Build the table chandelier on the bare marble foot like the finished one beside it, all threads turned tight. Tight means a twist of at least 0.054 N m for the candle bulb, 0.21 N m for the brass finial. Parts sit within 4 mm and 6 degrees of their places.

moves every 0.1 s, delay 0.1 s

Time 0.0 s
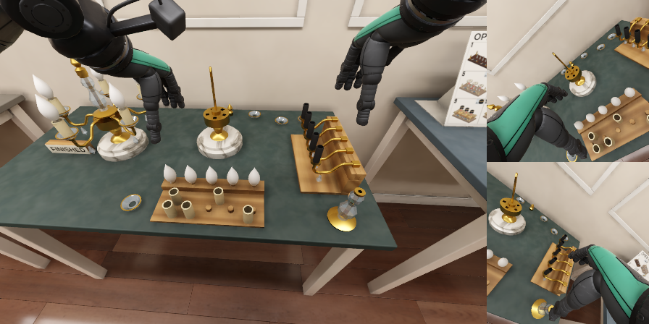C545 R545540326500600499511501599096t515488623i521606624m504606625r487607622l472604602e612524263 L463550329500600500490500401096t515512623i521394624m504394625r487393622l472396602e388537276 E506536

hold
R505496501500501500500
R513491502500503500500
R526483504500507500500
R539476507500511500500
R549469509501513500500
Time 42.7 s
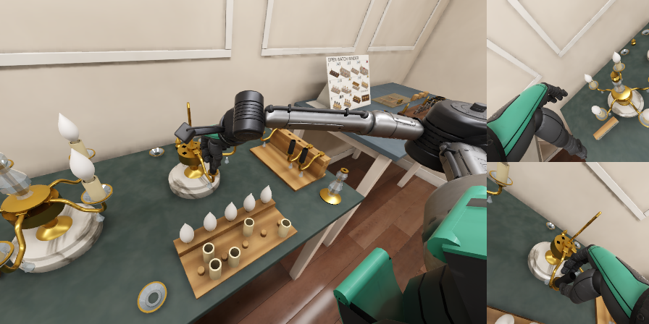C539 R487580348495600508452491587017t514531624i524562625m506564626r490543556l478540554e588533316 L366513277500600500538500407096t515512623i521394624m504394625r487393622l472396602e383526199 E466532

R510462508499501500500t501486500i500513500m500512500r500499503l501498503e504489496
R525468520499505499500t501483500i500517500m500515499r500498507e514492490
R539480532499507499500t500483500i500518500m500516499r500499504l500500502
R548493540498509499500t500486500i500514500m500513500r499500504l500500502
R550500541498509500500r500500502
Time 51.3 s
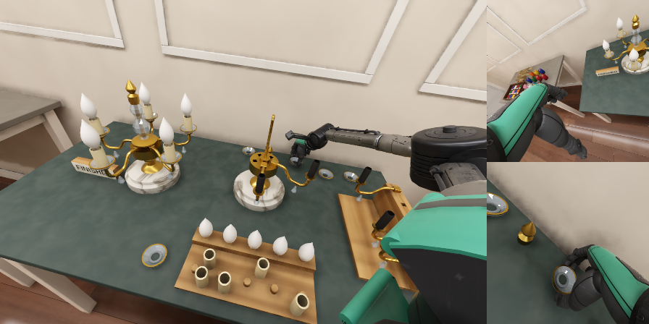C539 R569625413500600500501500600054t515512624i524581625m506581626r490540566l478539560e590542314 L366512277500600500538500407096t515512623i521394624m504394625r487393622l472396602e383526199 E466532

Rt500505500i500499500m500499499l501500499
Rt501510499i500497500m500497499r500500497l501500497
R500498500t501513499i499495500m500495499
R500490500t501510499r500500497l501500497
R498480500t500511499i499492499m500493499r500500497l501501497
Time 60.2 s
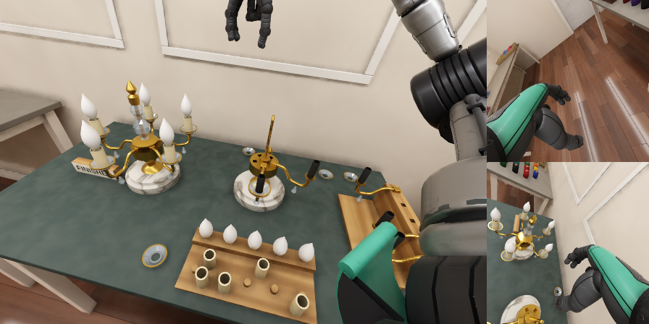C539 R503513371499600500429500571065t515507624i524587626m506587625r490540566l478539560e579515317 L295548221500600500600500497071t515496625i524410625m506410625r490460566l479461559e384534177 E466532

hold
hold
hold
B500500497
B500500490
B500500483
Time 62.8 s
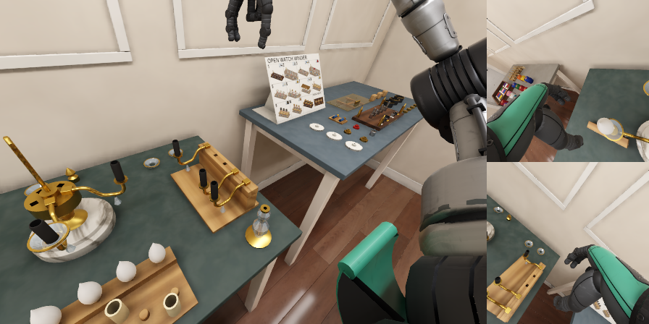C539 R504513371499600500429500571065t515507624i524587626m506587625r490540566l478539560e579515318 L295548221500600500600500497071t515496625i524410625m506410625r490460566l479461559e384534177 E466532

B499500416
B499500419
B500500423
B500499427
B500499431
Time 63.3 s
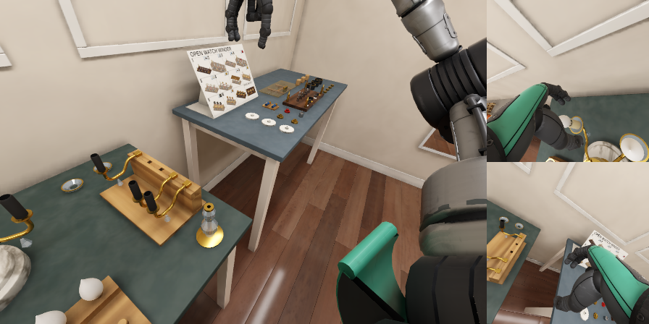C539 R504513371499600500429500571065t515507624i524587626m506587625r490540566l478539560e581515316 L295548221500600500600500497071t515496625i524410625m506410625r490460566l479461559e383534181 E466532

B499500436
B499500441
B500500447
B500500453
B500500460
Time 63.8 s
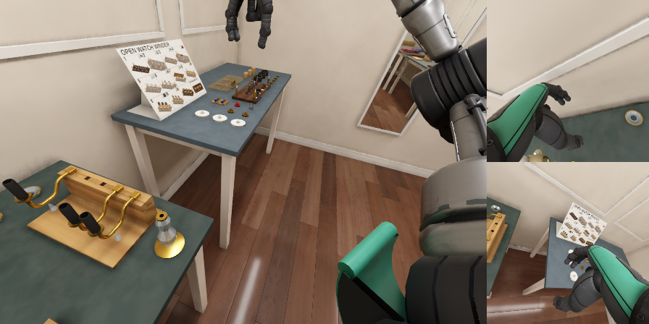C539 R504513371499600500429500571065t515507624i524587626m506587625r490540566l478539560e578515318 L295548221500600500600500497071t515496625i524410625m506410625r490460566l479461559e384534177 E466532

B500499466
B500499473
B500500480
B500500488
hold
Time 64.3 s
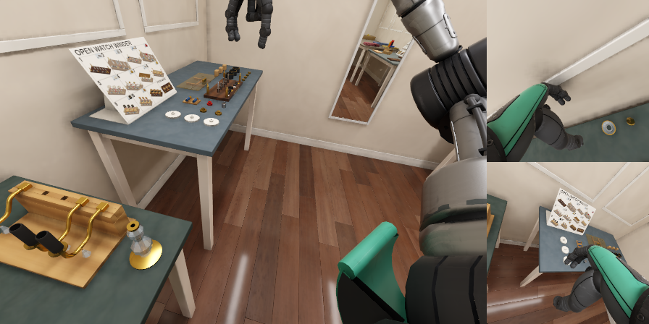C539 R504514371499600500429500571065t515507624i524587626m506587625r490540566l478539560e578515317 L295548221500600500600500497071t515496625i524410625m506410625r490460566l479461559e384534177 E466532

hold
hold
hold
E501500
E514500
E538500
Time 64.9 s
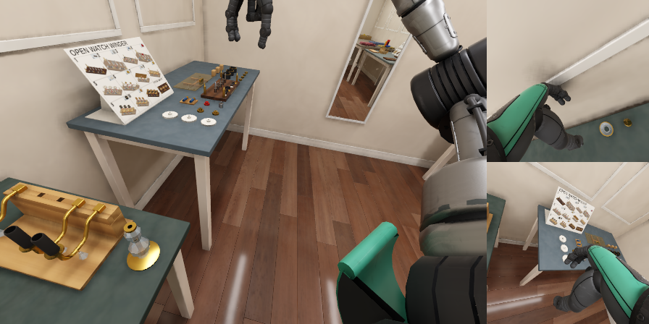C539 R504513371499600500429500571065t515507624i524587626m506587625r490540566l478539560e578515317 L295548221500600500600500497071t515496625i524410625m506410625r490460566l479461559e384534177 E466532

E570500
E602500
E630500
E650500
E662500
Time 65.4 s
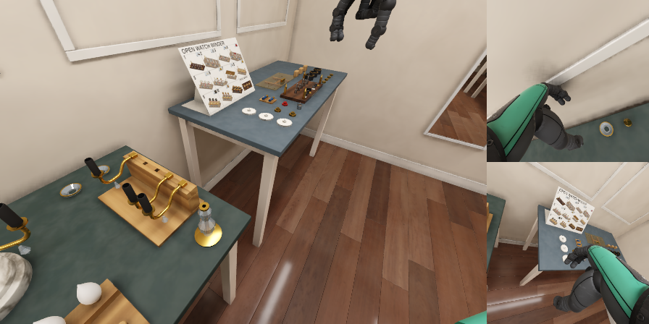C540 R565513356499600500466500594065t515507624i524587626m506587625r490540566l478539560e610514276 L312547308500600500589500455071t515496625i524410625m506410625r490460566l479461559e374534231 E491532

E663500
E655500
E636500
E610500
E577501
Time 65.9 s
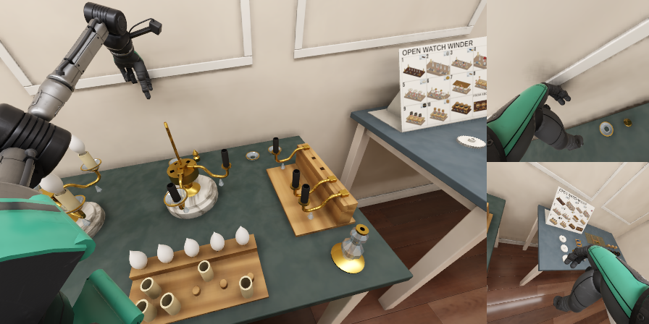C538 R638514271500600500543500590065t515507624i524587626m506587625r490540566l478539560e612515183 L426548417500600500531500405071t515496625i524410625m506410625r490460566l479461559e415535319 E537531

hold
hold
hold
hold
hold
hold
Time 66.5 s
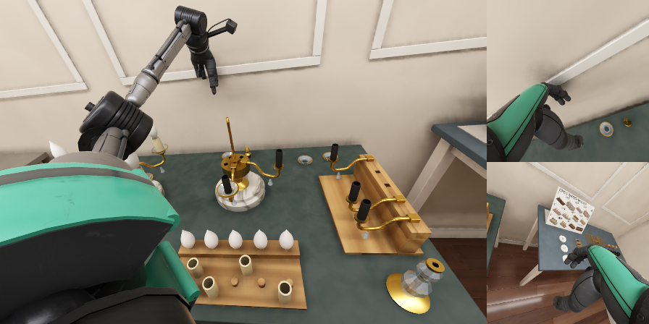C537 R644514242500600500560500580065t515507624i524587626m506587625r490540566l478539560e601515161 L467548428500600500511500401071t515496625i524410625m506410625r490460566l479461559e436535334 E549532

hold
L500509500
L500520500500501500500
L499536501
L499547502500502500500
L499558502
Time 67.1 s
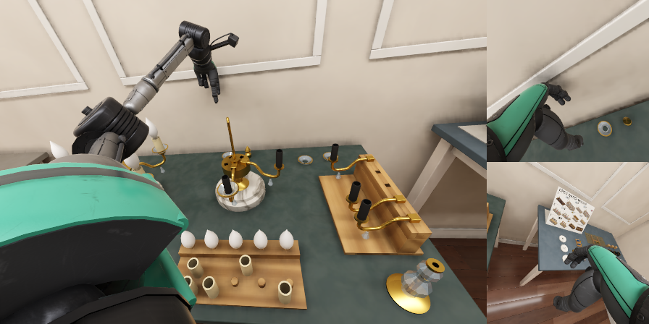C537 R644514242500600501560500580065t515507624i524587626m506587625r490540566l478539560e601515161 L467559428500600500510500400071t515496625i524410625m506410625r490460566l479461559e433537333 E549532

L499564501500502499500
L499567501500502499500
L499566502500502500500
L499566502500502500500
L499564501501502500500
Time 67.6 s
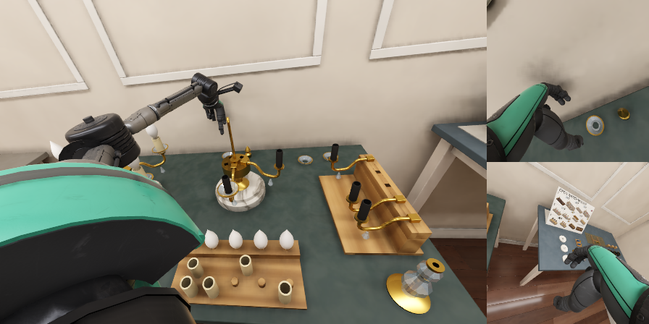C537 R644514242500600501560500580065t515507624i524587626m506587625r490540566l478539560e601515161 L467592429500600500506500400071t515496625i524410625m506410625r490460566l479461559e427542330 E549532

L499554501501502500500
L500541501e507509502
L500528501500501500500
L500517500
L499509500
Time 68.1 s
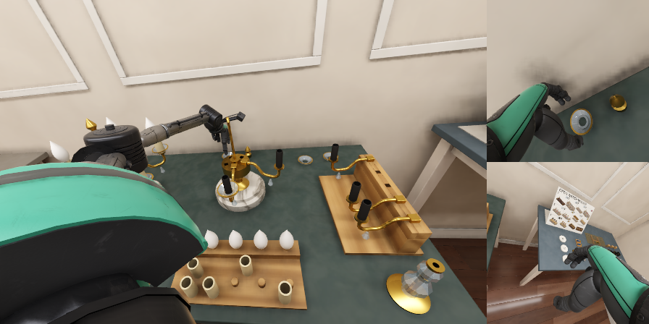C537 R644514242500600501560500580065t515507624i524587626m506587625r490540566l478539560e601515161 L466614430500600500503500400071t515496625i524410625m506410625r490460566l479461559e430548331 E549532

hold
hold
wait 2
L501506498t500499500i500503500m500503500
L501512498500500499500t500497500i500502500m500502500r500500499
L501516498t500484499i499508500m500508499r500499498l500500498
